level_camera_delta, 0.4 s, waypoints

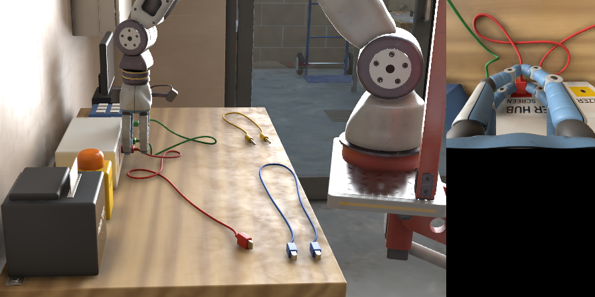R -188 494 1443, -3 100 2, 6 2 -100, 0, tips 18 -3 146, 18 6 146, -18 16 145, -18 -14 145. Base. Camera 536, 0 32 95, 100 -1 0

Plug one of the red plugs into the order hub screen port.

R499500500500500500531t500480500i500519500m500510501r500489501 B500500500
